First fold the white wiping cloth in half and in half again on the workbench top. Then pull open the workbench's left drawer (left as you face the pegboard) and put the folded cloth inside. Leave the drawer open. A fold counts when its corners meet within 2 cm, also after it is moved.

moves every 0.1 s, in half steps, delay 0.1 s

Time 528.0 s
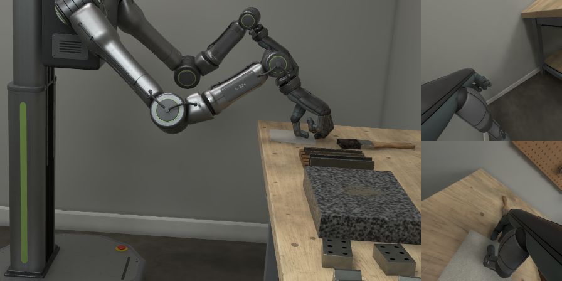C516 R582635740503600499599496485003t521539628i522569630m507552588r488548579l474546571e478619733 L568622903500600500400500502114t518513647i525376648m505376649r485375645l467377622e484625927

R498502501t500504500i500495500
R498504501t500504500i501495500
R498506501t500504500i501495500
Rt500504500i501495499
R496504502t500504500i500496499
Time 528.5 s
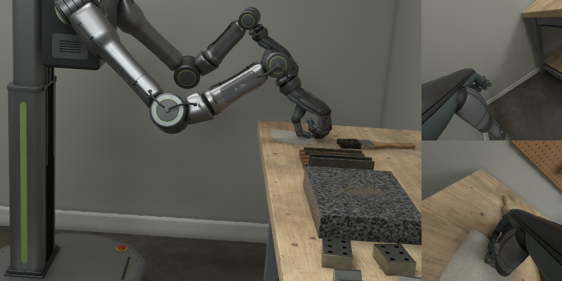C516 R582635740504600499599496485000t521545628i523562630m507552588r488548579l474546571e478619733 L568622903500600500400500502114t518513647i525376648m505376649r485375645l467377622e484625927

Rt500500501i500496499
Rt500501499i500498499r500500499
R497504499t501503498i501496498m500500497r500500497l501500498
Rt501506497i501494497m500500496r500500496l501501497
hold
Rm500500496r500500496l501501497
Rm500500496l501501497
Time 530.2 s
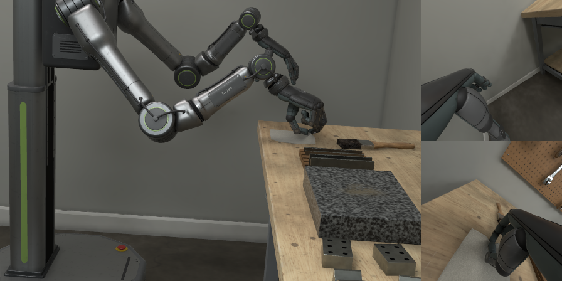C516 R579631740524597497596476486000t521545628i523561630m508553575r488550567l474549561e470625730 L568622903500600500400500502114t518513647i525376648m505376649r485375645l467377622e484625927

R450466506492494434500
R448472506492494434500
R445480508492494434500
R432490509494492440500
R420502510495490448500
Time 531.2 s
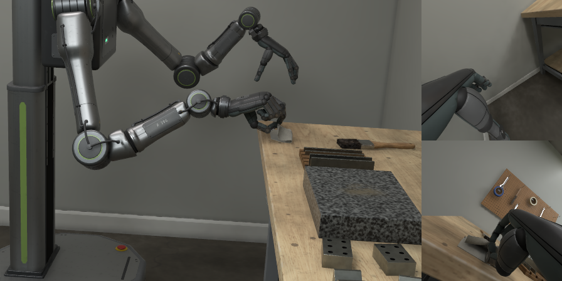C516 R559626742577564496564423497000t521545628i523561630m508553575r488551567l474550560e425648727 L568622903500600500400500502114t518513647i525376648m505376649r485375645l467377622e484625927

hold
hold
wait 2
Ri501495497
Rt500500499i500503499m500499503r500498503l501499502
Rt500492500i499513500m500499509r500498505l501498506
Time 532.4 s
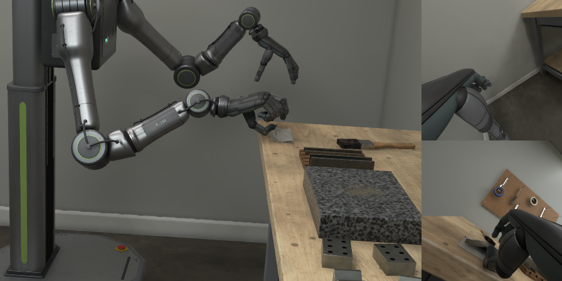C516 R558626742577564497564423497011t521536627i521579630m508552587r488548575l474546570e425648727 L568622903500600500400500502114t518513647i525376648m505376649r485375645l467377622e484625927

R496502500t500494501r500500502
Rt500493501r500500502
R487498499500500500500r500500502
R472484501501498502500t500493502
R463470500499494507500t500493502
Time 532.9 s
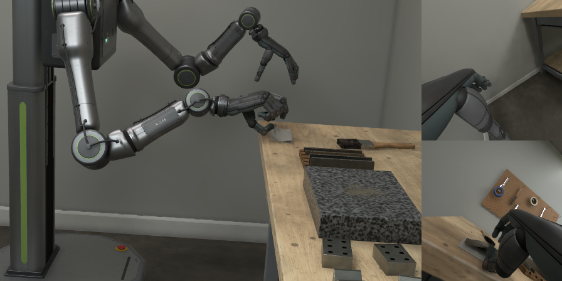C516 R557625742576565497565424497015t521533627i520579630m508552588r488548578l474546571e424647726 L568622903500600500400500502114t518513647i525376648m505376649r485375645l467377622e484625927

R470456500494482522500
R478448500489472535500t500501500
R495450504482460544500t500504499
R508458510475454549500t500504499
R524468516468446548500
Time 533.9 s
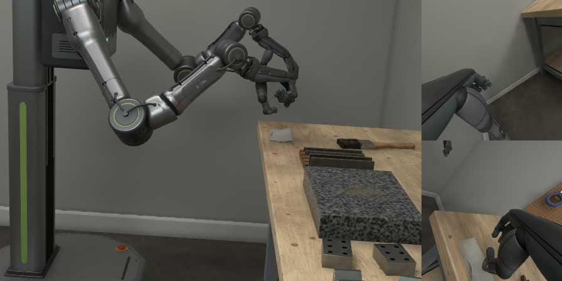C516 R562616747534594498574475562015t520533628i520579630m508552588r488548578l474546571e460618709 L568622903500600500400500502114t518513647i525376648m505376649r485375645l467377622e484625927

R538492528468452526500
R521494519481470517500
R506494508
hold
hold
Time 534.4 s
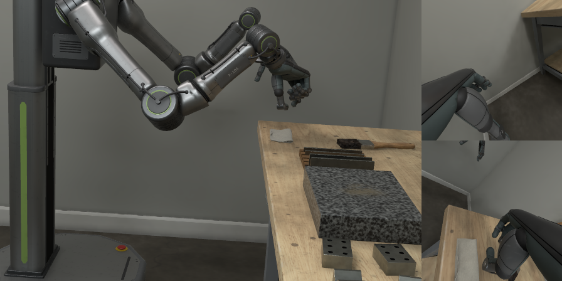C516 R566615750523597491560493580015t520533628i520579630m508552588r488548578l474546571e474612717 L568622903500600500400500502114t518513647i525376648m505376649r485375645l467377622e484625927

hold
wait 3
R499498503
hold
hold
R498498501
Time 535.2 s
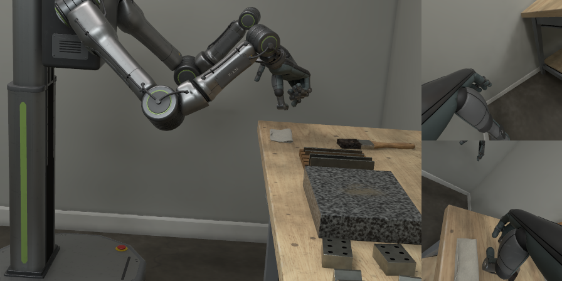C516 R566616751523597491560493579015t520533628i520579630m508552588r488548578l474546571e474612717 L568622903500600500400500502114t518513647i525376648m505376649r485375645l467377622e484625927

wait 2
R493512505500482504500
R489526511498464512500
R485536517499448518500
R485540517500444520500
R484538518500442520500
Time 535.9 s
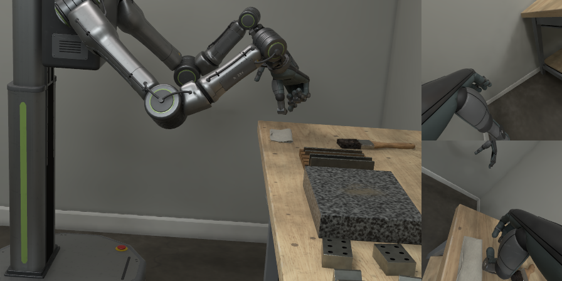C516 R564621752517598495540498591015t520533628i520579630m508552588r488548578l474546571e477610720 L568622903500600500400500502114t518513647i525376648m505376649r485375645l467377622e484625927

R484540518499444518500
R484546518498452516500
R485552517499462513500
R488552512
R490544508500488504500
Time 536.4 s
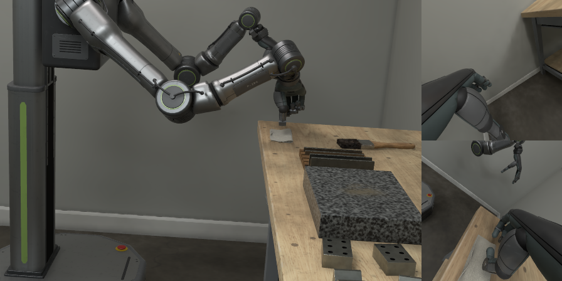C516 R562630755508600498511501599015t520533628i520579630m508552588r488548578l474546571e483609726 L568622903500600500400500502114t518513647i525376648m505376649r485375645l467377622e484625927

R493528503
hold
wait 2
Rt500501500i500498500
Rt500504500i500495500
R498500501
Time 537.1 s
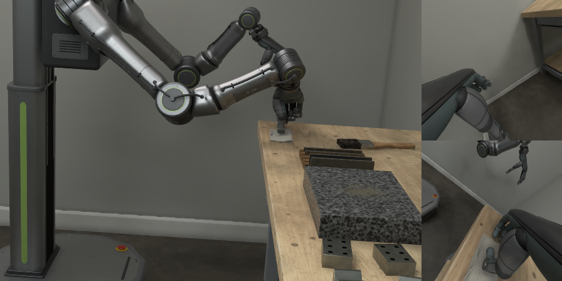C516 R561635756507600498507501600014t520533628i521578629m508552588r488548578l474546571e482611728 L568622903500600500400500502114t518513647i525376648m505376649r485375645l467377622e484625927

Rt500504500i500496500
Ri500496500
R498500501i500496500
R498502501t500502500i500496500
Ri500496501
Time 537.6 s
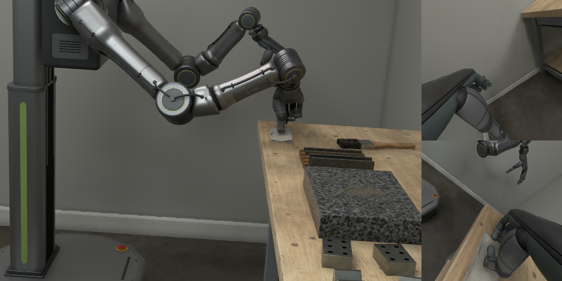C516 R561635756507600498507501600006t520538628i521571629m508552588r488548578l474546571e482611728 L568622903500600500400500502114t518513647i525376648m505376649r485375645l467377622e484625927

Rt500503501i500496501
Rt500503501i500496501
Rt500504500i500496500
Rt500504500i500495500
R498502501t500504500
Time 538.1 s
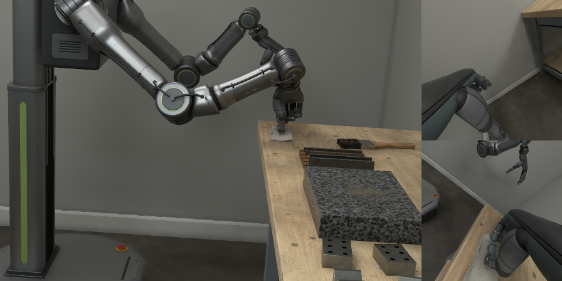C516 R561635756507600498507501600000t520542628i522566629m508552588r488548578l474546571e483611728 L568622903500600500400500502114t518513647i525376648m505376649r485375645l467377622e484625927

Rt500504500i500496500
Rt500504500i500495500
Rt501504500i501495500
Rt501500500i500499500
Rt501503498i501496498m500500499r500500499l501500499
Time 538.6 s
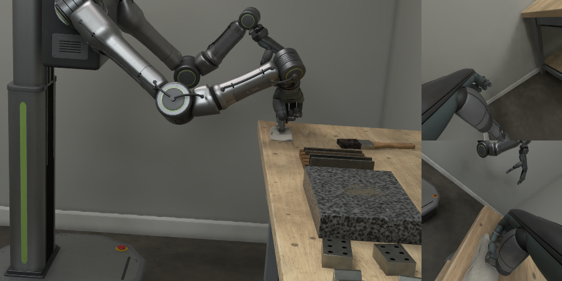C516 R561635756507600498507501600000t520545628i522563631m508552588r488548578l474546571e483611728 L568622903500600500400500502114t518513647i525376648m505376649r485375645l467377622e484625927

Rt501506497i501494497m500500496r500500496l501500497
R497502499t501507497i501493496
Rm500500496r500500497l501501497
Rm500500496r500500497l501501497
Rm500500496r500500497l501501497
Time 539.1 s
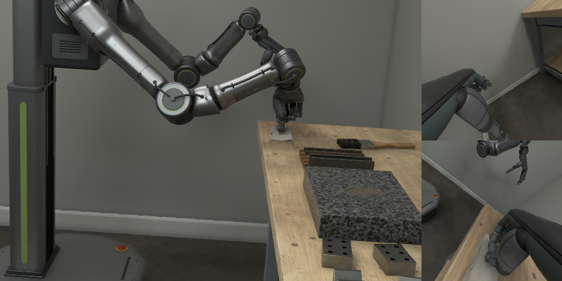C516 R561635756507600498507501600000t521545628i522563630m508552583r488548574l475547567e483611728 L568622903500600500400500502114t518513647i525376648m505376649r485375645l467377622e484625927

Rm500500496r500501497l500500497
Rm500500496r500501497l500500497
Rr500501497
Rm500500497r500501497l500501497
R497494493506502498500m500501497r500501497
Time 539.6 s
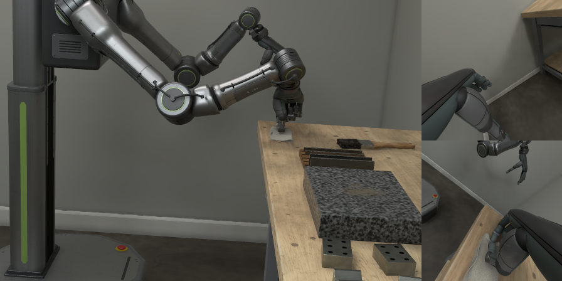C516 R561635756507600498507501600000t521545628i522563630m508552577r488549569l475548563e483611728 L568622903500600500400500502114t518513647i525376648m505376649r485375645l467377622e484625927

R496478484519502494500
R495464472534502492500r499502498l500501499
R493454462544502490500
R492454454550502490500
R492460449553502491500l500501500
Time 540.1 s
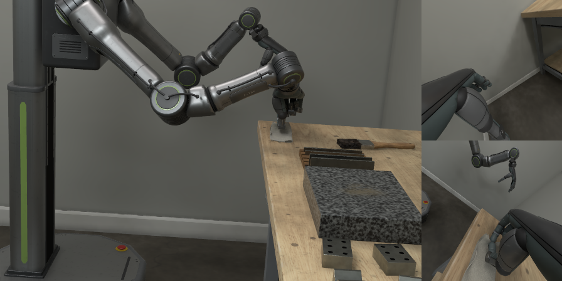C516 R560629752511597519508480598000t521546628i522563630m508553575r488551566l474549561e478608719 L568622903500600500400500502114t518513647i525376648m505376649r485375645l467377622e484625927

R494466448551502492500
R493472453547500493500
R494478466536500494500
R496486480
hold
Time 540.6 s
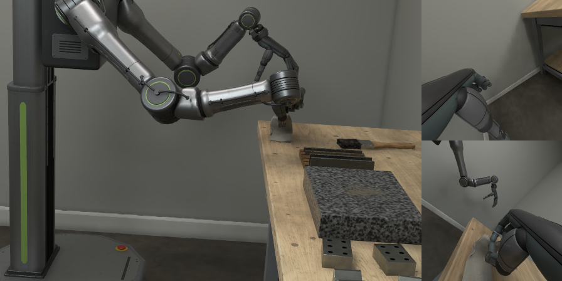C516 R560623744516587547507451587000t521546628i522563630m508553575r488551566l473550561e474605711 L568622903500600500400500502114t518513647i525376648m505376649r485375645l467377622e484625927

hold
hold
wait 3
R495496504
hold
hold
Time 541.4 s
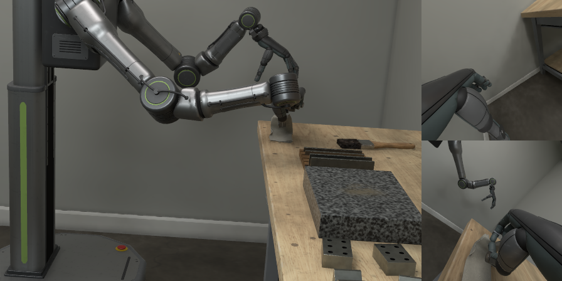C516 R560623744516586548506451587000t521546628i522563630m508553575r488551566l473550561e474605710 L568622903500600500400500502114t518513647i525376648m505376649r485375645l467377622e484625927

hold
hold
R495502483513496501500
R492508466526490500500
R490516450530488498500
R489520448527490497500
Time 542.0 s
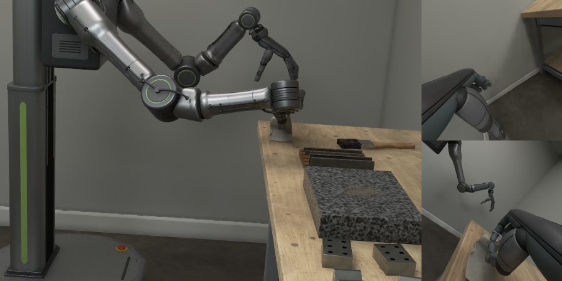C516 R559624740514581557503442581000t521546628i522563630m508553575r488551566l473550561e476602711 L568622903500600500400500502114t518513647i525376648m505376649r485375645l467377622e484625927

R490520456
R491516467
R492510482
hold
hold
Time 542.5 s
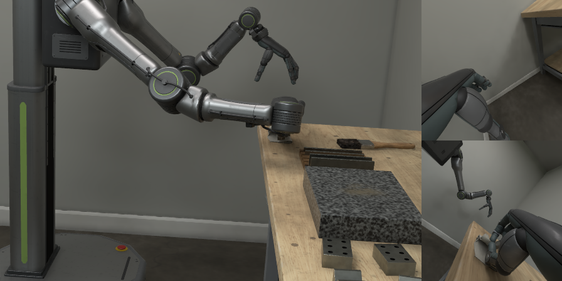C516 R558628733513576563501436577000t521546628i522563630m508553575r488551566l473550561e480598711 L568622903500600500400500502114t518513647i525376648m505376649r485375645l467377622e484625927

hold
hold
R496498491
R494498481
R494498481
hold
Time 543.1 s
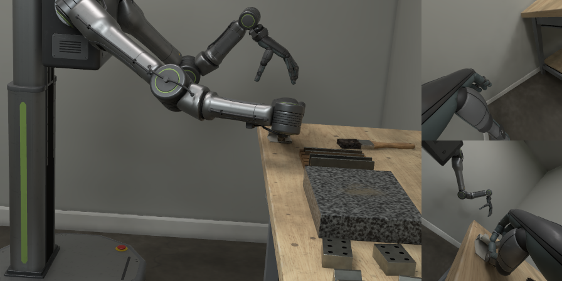C516 R558628731513576563501436577000t521546628i522563630m508553575r488551566l473550561e481595711 L568622903500600500400500502114t518513647i525376648m505376649r485375645l467377622e484625927

R496496500500498500500
hold
hold
hold
hold
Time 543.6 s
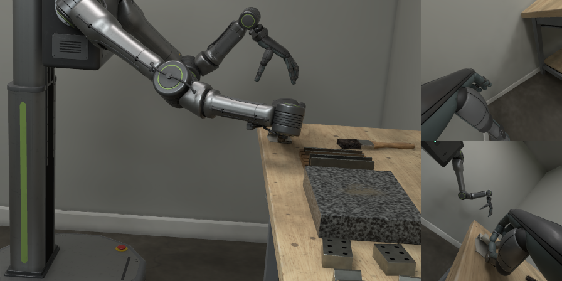C516 R558628730512576564500436577000t521546628i522563630m508553575r488551566l473550561e482593712 L568622903500600500400500502114t518513647i525376648m505376649r485375645l467377622e484625927

hold
hold
R495494504
R493494505
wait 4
Rt501505497i501495497m500500501r500500501l501499501
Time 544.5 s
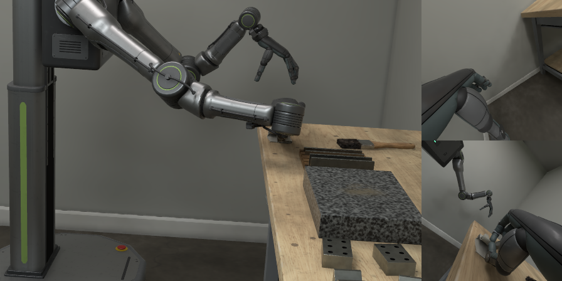C516 R557628730512576564500436577000t521546628i522563630m508553575r488551566l474550561e482594712 L568622903500600500400500502114t518513647i525376648m505376649r485375645l467377622e484625927

Rt500498499i500503499m500500502r500499502l501498504
R496496502t500491501i499512500m499499507r500498506l501497507
Rt500489500i498515500m499499512r500497510l501498508
Rt500490502l501499506
Rt500495500m500499505r500499505l501499503
R495496504m500500502r500500502l501500502
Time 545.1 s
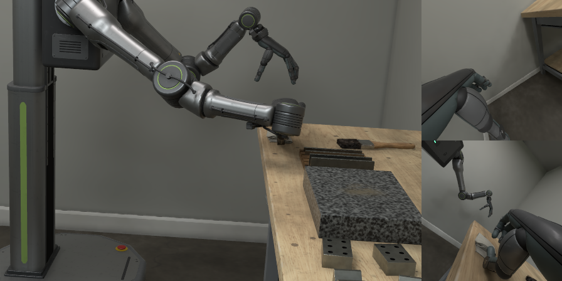C516 R558628730512576564500436577013t521534628i521578629m507551587r488548578l475546570e482593712 L568622903500600500400500502114t518513647i525376648m505376649r485375645l467377622e484625927

hold
Rr500500501
R494494502
R495486493
R493474479500502500500
R492468471500506500500
R491470478499512498500
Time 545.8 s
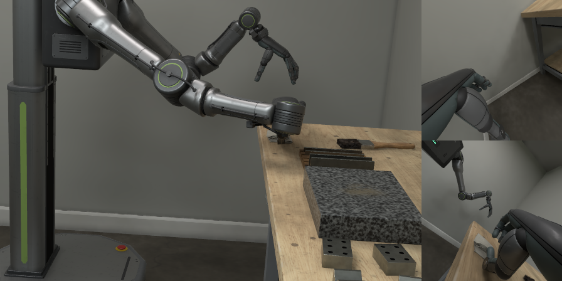C516 R557625727513576564501436577014t521534628i520579629m507552588r488548578l475547571e482591710 L568622903500600500400500502114t518513647i525376648m505376649r485375645l467377622e484625927

R489476489499518498500
R486478497499522498500
R486480502499524498500
R487480501499524498500
R488482503502524499500
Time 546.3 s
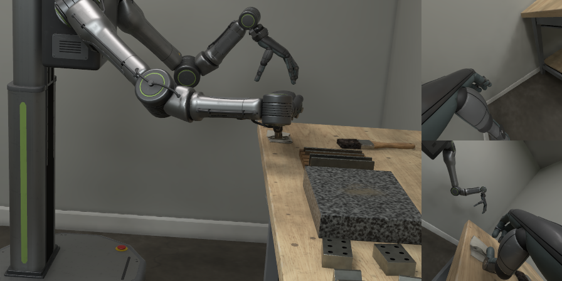C516 R556621725522577560512437577014t521534628i520579629m507552588r488548578l475547571e468600702 L568622903500600500400500502114t518513647i525376648m505376649r485375645l467377622e484625927

R487478501501528497500
R485472500501536497500
R481466501500544496500
R477462503501550497500
R476458504500556496500
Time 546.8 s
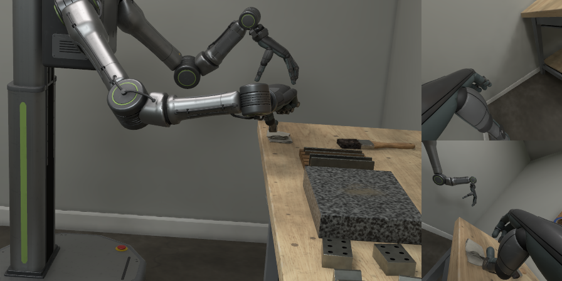C516 R555617724535577553528437573014t521534628i520579629m507552588r488548578l475547571e455605694 L568622903500600500400500502114t518513647i525376648m505376649r485375645l467377622e484625927

R476456504500560496500
R477456503500560496500
R477456503500558496500
R480460504500550494500
R487470505
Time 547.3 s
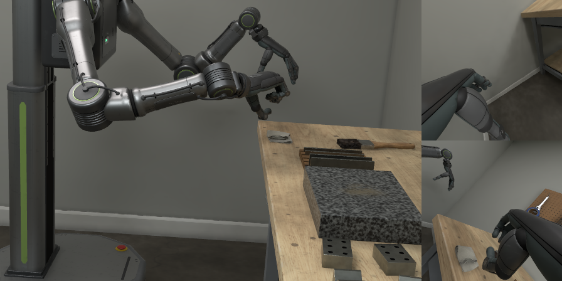C516 R551608723556577531556437554014t521534628i520579629m507552588r488548578l475547571e428603682 L568622903500600500400500502114t518513647i525376648m505376649r485375645l467377622e484625927

R493484505500516496500
hold
hold
hold
R503512507492482508500t500501500i500499500
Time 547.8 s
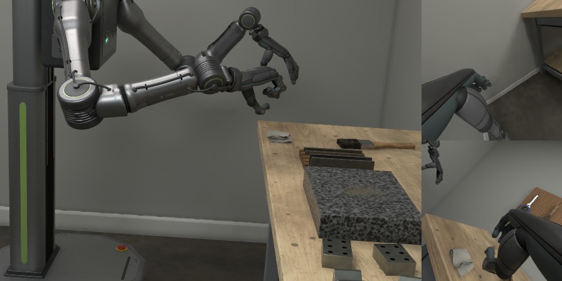C516 R551606723559576527558436550014t521534628i520579629m507552588r488548578l475547571e425603681 L568622903500600500400500502114t518513647i525376648m505376649r485375645l467377622e484625927

R511528511483466516500
R520540516477452523500t500502499i500498499m500500499r500500499l500500499
R520542518473446524500t500501500i500499500m500500501r500500501l500499500
R519542520471444525500t500499500m500500501r500500501
R517542521471444525500t500501500i500498500m500501500r500500499l500500499
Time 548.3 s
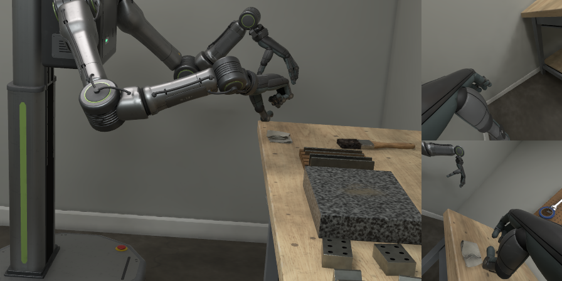C516 R554615726540587530547452574012t521535628i521578629m507551588r488548579l474546571e443605688 L569622903500600500400500502114t518513647i525376648m505376649r485375645l467377622e484625927

R517544521472446527500t500504498i501495498m500500496r500500496l501500497
R517546521472448527500t500506498i501494498l501501497
R516552522477454523500t500501501i500499501m500500502r500500502l500500501
R511558521482464518500t500499501i500500501m500500503r500500502l500500502
R505558517488478512500t500497501i500502501m500501503r500500503
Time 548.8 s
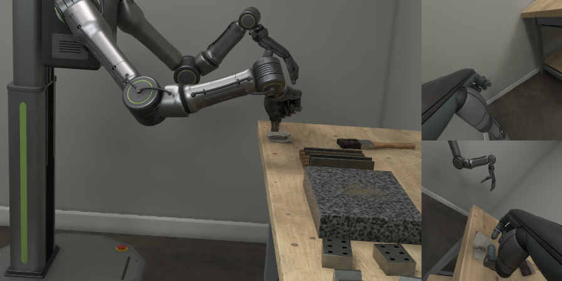C516 R556626730515596524523472593007t521538627i521574629m507551587r488548578l474546570e467603703 L568622903500600500400500502114t518513647i525376648m505376649r485375645l467377622e484625927

R500550511i500501500
R499530507
R497514503t500500501
hold
hold
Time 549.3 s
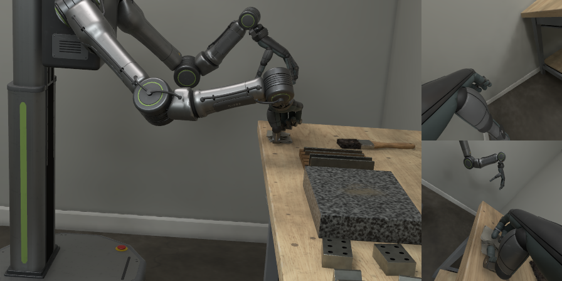C516 R557633731512597522520476595009t521537628i521575629m507552588r488548579l474546571e470605707 L568622903500600500400500502114t518513647i525376648m505376649r485375645l467377622e484625927

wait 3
R500498500
hold
R500498500
hold
hold
Rt500503500i500497500
Rt500504500i500495500
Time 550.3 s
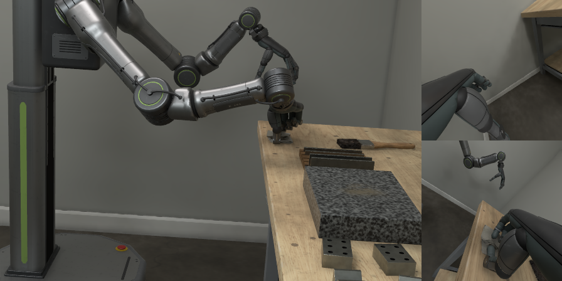C516 R557633730512597522520476595008t521537628i521575630m507552588r488548579l474546571e470605707 L568622903500600500400500502114t518513647i525376648m505376649r485375645l467377622e484625927

hold
Rt500502500i501495500
Rt500502500i501495500
Rt500502500i501495500
Rt500503500i500495500
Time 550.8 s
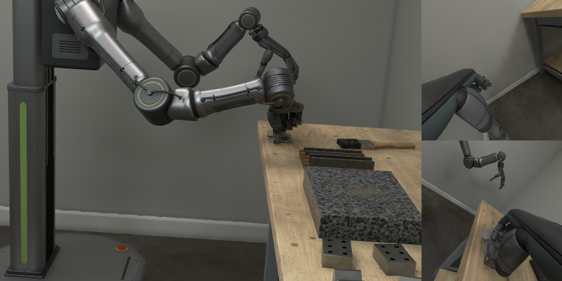C516 R557633730512597522520476595000t521542628i522567630m507552588r488548579l474546571e470605707 L568622903500600500400500502114t518513647i525376648m505376649r485375645l467377622e484625927

Rt500504500i500495500
Rt500504500i500495500
Rt500504500i501495499
Rt500504500i501495499
Rt500505499i501495498
Rt500501499i500498499
Rt500504497i501496497m500500499r500500499
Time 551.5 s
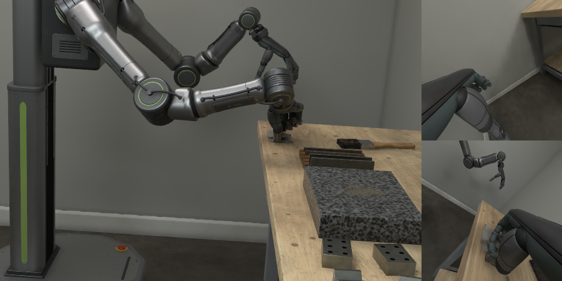C516 R557633730512597522520476595000t521546629i523562631m508552588r488548579l474546571e470605707 L568622903500600500400500502114t518513647i525376648m505376649r485375645l467377622e484625927

Rt500506496i501493496m500500496r500500496l501500497
Rt500508496i501492495
Rt501507496m500500496r500500496l501501497
Rm500500496r500500497l501501497
Rm500500496r500500497l501501497
Rm500500496r500500497l500501497
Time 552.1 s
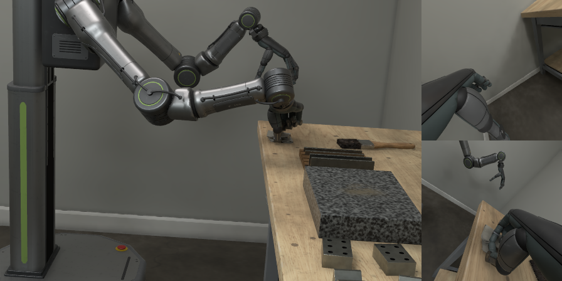C516 R557633730512597522520476595000t521546628i522562630m508552582r488548573l475547566e470605707 L568622903500600500400500502114t518513647i525376648m505376649r485375645l467377622e484625927

Rm500500496r500501497l500500497
Rr500501497l500500497
R498494501500498500500m500500497r500501497l500501497
R498482496504494498500m500501497
R500470489506490500500r499501498
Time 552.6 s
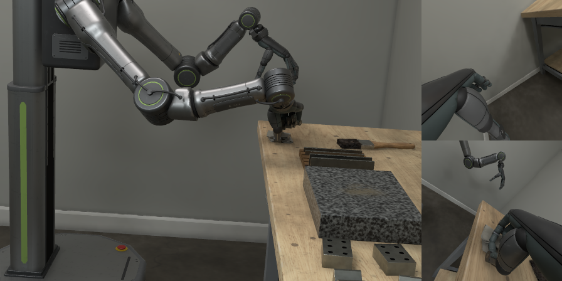C516 R557633730511597523519476595000t521546628i522562630m508553576r489549568l474549561e471604707 L568622903500600500400500502114t518513647i525376648m505376649r485375645l467377622e484625927

R502472480508482499500r499502499l500501499
R504482474506474500500
R505500476502476499500r500502499
R503512486
R498512494
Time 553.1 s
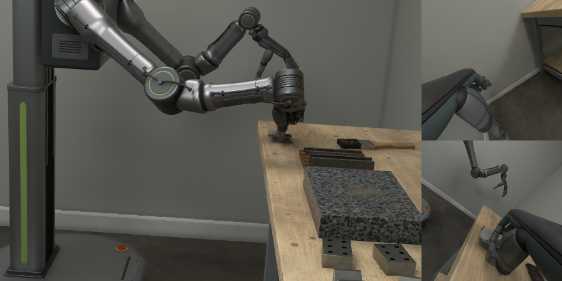C516 R558631726508596528505472596000t521546628i522562630m508553575r488551567l474550560e478597709 L568622903500600500400500502114t518513647i525376648m505376649r485375645l467377622e484625927

R496506500498498501500
hold
hold
hold
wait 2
Rt501506497i501495496m500500501l500500501
